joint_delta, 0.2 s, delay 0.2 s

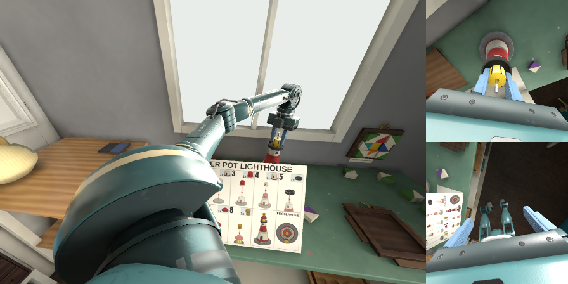R joints 112 28 -73 94 -67 115 -106, 403 -105 442, 0 0 -100, 0 -100 0, 110. L joints 91 50 -78 52 -97 102 18, 557 460 256, -2 -2 -100, 28 -96 1, 32. Torso joints 432. Base. Head 65 31. Camera 67 82 583, 36 78 -52, 91 -42 0

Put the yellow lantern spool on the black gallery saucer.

L494502500502501493501520 B500500500
